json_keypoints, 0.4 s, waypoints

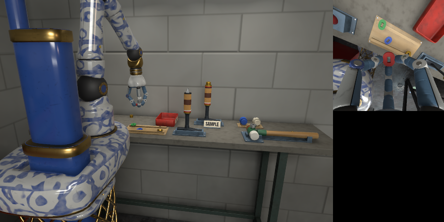R 352 -84 154, 2 -2 -100, -7 -100 2, 24, tips 0 -22 146, 21 12 146, -12 7 146. Base. Camera -684 -406 431, 95 16 -28, 17 -99 -1
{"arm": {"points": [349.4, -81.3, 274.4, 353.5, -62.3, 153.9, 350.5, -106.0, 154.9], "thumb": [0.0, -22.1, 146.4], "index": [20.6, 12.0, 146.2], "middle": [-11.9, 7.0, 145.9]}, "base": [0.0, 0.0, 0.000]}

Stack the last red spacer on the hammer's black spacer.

{"arm": {"points": [353.7, -143.2, 314.8, 352.2, -134.3, 194.3, 358.9, -162.3, 195.6], "thumb": [0.0, -17.4, 144.5], "index": [16.0, 7.9, 144.2], "middle": [-8.7, 4.9, 144.1]}, "base": [-0.1, 0.1, 0.000]}
